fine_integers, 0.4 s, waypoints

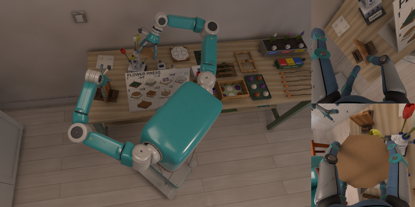R 451 -246 341, 2 56 -83, -21 -81 -55, 126, tips 0 -72 123, 73 0 123, 0 73 123, -71 0 123. L 539 55 269, 25 -38 -89, -72 -69 9, 24, tips 0 19 123, 96 0 109, 0 -19 123, -96 0 108. Base. Camera -118 429 1390, 26 -37 -89, -77 -64 4
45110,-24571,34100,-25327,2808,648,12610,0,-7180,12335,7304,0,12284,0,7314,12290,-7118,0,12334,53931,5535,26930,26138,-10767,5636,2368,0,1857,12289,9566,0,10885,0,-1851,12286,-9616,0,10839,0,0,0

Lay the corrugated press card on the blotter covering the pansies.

42250,-33769,30445,-26485,4298,958,11659,-100,-6580,12534,6267,-200,12645,-100,6613,12588,-5999,-200,12694,55519,7148,21386,25609,-13939,4920,2405,0,1843,12282,9532,0,10902,0,-1887,12257,-9581,0,10880,-13,2,-5
